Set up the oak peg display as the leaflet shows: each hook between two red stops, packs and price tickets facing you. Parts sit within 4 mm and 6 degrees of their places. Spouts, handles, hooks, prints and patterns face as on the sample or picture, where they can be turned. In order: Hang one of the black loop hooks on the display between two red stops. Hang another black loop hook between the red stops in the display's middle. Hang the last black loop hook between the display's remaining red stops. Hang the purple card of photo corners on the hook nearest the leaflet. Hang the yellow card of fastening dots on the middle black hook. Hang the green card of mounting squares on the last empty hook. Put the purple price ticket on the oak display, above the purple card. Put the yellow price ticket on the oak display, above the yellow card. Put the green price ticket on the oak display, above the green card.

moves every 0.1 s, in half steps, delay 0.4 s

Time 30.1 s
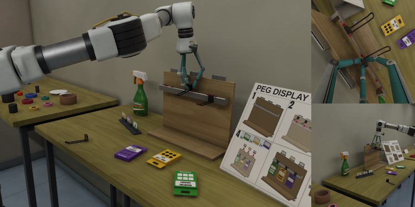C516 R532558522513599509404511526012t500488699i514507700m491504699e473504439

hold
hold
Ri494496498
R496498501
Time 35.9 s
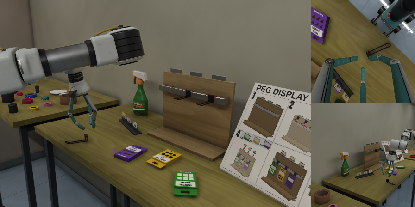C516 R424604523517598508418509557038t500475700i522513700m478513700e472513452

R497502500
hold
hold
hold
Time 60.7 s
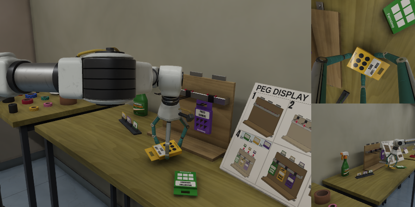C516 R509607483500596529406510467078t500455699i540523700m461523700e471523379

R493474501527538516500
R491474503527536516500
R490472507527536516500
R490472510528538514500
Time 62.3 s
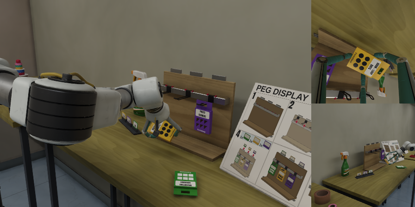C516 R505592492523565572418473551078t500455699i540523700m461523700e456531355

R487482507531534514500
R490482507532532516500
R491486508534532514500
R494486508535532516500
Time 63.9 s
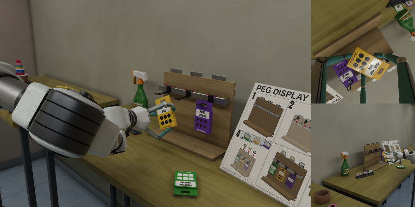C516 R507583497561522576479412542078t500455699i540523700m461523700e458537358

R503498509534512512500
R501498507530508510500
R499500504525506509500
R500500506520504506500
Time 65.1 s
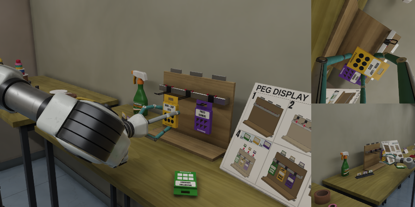C516 R510583501571500570499400501078t500455699i539523699m461522700e464546370

R532502536
R538510541
R541508544
R539506543
R531504534
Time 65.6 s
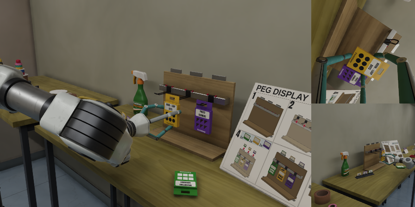C516 R513583504572499570499400500078t500455699i539523699m461522700e466546373

R520504523
R508502511
hold
hold
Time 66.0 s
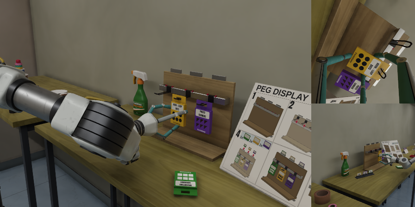C516 R520584510572499569499400500078t500455699i539523699m461522700e469548378

hold
R497498500t500503500i494497499m506498499
R496500501t500501500i498499500m502499500
Rt500499500i501500500m499500500
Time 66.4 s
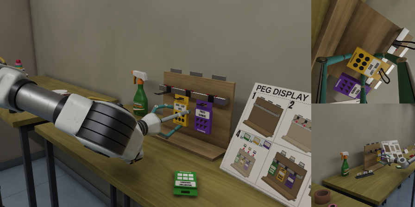C516 R522585512572499569499400500078t500455699i539523699m461522700e470549381

Rt500499500i501501500m499501500
Rt500498500i502501500m498501500
Rt500497500i502501500m498501500
Rt500494500i505503500m495503500
Rt500490500i509505500m491506500
Rt500489500i509505500m491506500
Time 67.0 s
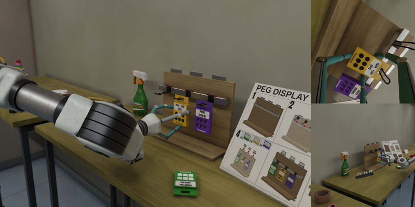C516 R522586512572499569499400500082t500453699i541524699m459523700e470549381

hold
Rt500497500i503502500m497502500
R496496499
R485496487e497490489
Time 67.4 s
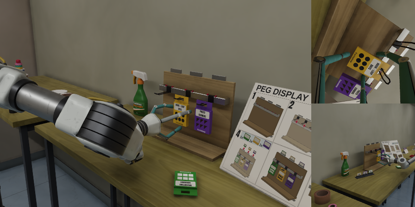C516 R522586512572499569499400500102t500443699i549529700m450528700e470549381

R469496472
R454494453494502508500
R442492439487502521500
R444490423480504531500
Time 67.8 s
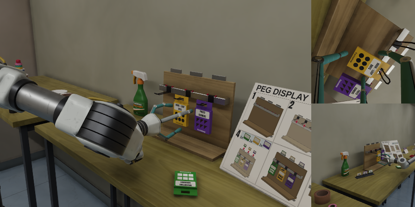C516 R521586512572499569499400500108t500440699i552530700m448530700e470548381

R451488413476506538500
R467490406474508539500
R482492405473510541500
R498496404473510541500
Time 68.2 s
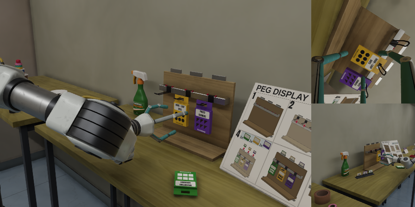C516 R514586502573510568508401506108t500440699i552530700m448530700e465544371

R511498405473510541500
R519500408473510541500
R523500412473510541500
R523500418473510541500
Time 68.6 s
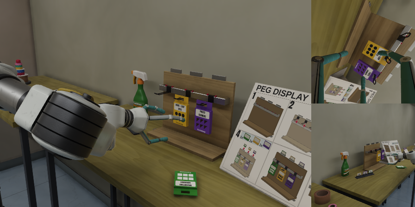C516 R510586488571534562529406518108t500440699i552530700m448530700e458538359

R522498420473510541500
R519498422471510542500
R519498425471508542500
R519502431471508542500
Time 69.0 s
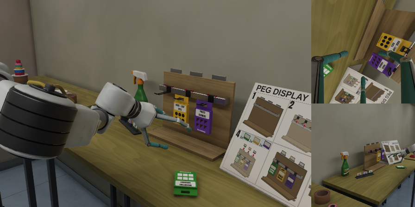C516 R514588470562561549553421531108t500440699i552530700m448530700e448532347

R519508436471508542500
R519516445471508542500
R519528453471508542500
R517536466471508542500
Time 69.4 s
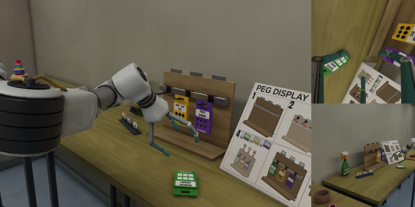C516 R517589457550578537569438538108t500440699i552530700m448530700e447530346

R514542475471506539500e555496561
R510540485474506537500e553494563
R506538492477506531500e549492561
R504532496481506527500e541500558
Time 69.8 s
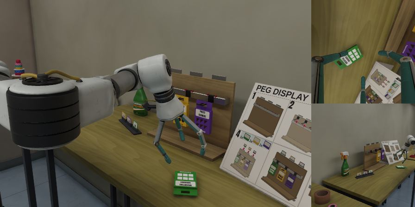C516 R520595446527594519584467542108t500440699i552530700m448530700e454530353

R503526500484504521500e535498550
R501522501489504517500e524502538
R499518501493502510500
R497514500
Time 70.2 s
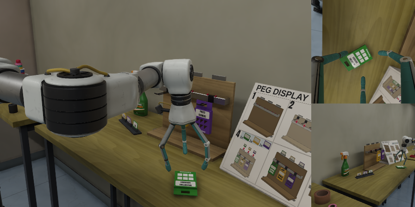C516 R521603443508600506590490542108t500440699i552530700m448530700e462529363

hold
hold
hold
R499510501
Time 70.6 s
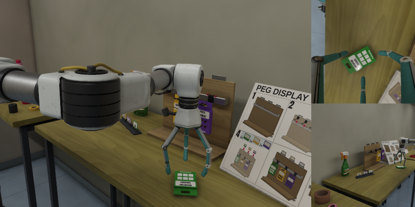C516 R521606443500600501591500541108t500440699i552530700m448530700e465529369

R499524501
R497538500
R497544500t500503500i498499500m502499500
R496536501t500509500i493496500m507496500
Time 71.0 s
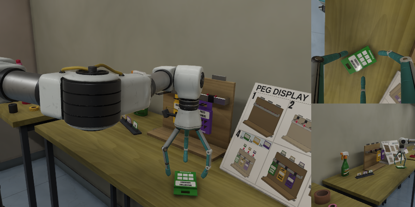C516 R521607443500600500591500541108t500440699i552530700m448530700e466529369

R496522501t500512500i490494500m510494500
Rt500512500i490494500m510494500
R497502500t500512500i490494500m510494500
Rt500503500i497498500m503498500
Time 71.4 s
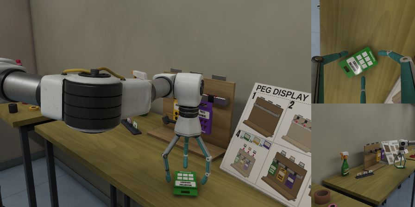C516 R521614443500600500591500541102t500443699i550529700m450529700e466531369

Rt500506499i493496499m508495499
hold
Rt500507499i492495499m509494499
hold
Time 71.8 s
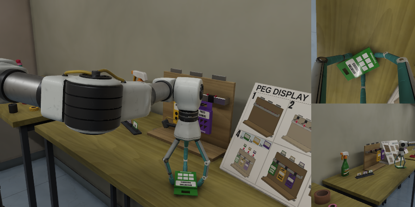C516 R521616443500600500591500541079t500455699i539523699m460524700e466531369

hold
R496484501500498497500i492496499
R494470500500492494500
R493462501500482486500
R492462500502474479500
R490464501502468473500
R490464501500464472500
R490464504499464470500
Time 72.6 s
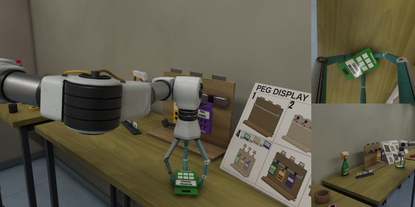C516 R521613443502600501590498544078t500456699i539523699m460524700e465531368

R489466506499464470500
R487466510497464469500
R486466511497464469500
R486466517496464467500m508493499
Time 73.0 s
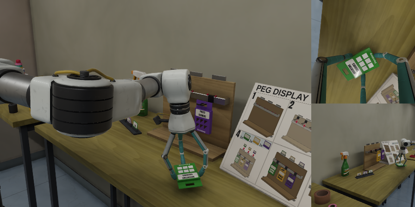C516 R521608443517599503579485559078t500456699i539523699m460523700e461530362

R484468521496464467500
R483472528493464467500
R483476534493466467500
R481482538492466466500
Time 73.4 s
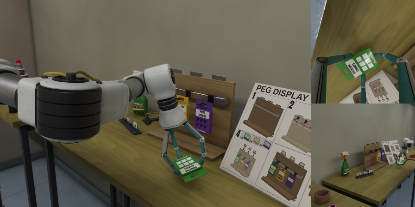C516 R521602445533594507561473575078t500456699i539523699m460523700e457530357

R480486542492468466500
R480492548490468465500
R478496552490468465500
R478500555492468463500
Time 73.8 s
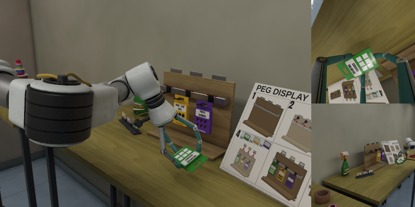C516 R520598449547588511541467585078t500456699i538523699m460523700e456531355

R476500558492468463500
R471500559492468463500
R470500563490470465500
R466498565490470465500e520516526
